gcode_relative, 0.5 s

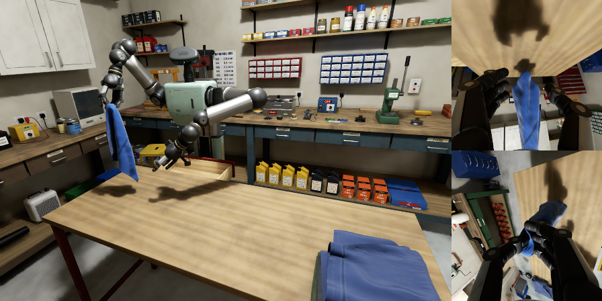R 596 -95 1279, 48 0 -88, -87 7 -48, 0, tips 0 -4 142, 23 5 144, 0 14 147, -23 6 145. L 574 129 997, 20 -70 -69, 98 13 14, 61, tips 0 41 145, 23 -39 146, 0 -38 146, -23 -38 146. Base. Camera 1350 852 1463, -84 -40 -37, -41 91 -5

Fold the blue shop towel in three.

T1 G91 G1 X-0.9 Y-0.1 Z0.2 A7.0 B4.2 C-12.2 S0.0
T2 G91 G1 X-6.0 Y3.0 Z2.9 A1.0 B1.1 C-0.9 S47.0
T2 M100 (thumb) 0.0 -5.6 -0.9
T2 M100 (index) 0.0 4.4 0.1
T2 M100 (middle) 0.0 3.2 0.0
T2 M100 (ring) 0.0 3.2 0.0
